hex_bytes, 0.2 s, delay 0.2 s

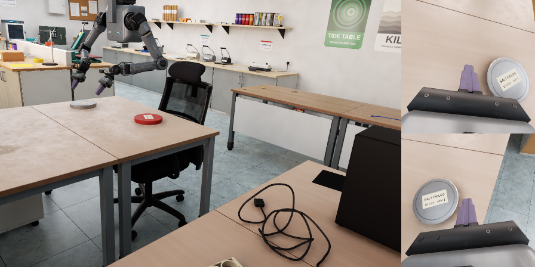R -948 488 2371, -21 71 -67, -96 -2 28, 0. L -694 474 2156, -48 74 -47, -72 -3 69, 0. Base. Camera 607, 2 32 95, 100 -6 0

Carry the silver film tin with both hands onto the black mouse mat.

72F7ED8B36F781A94FFFF73D86F9277CA84983BFF4800800800
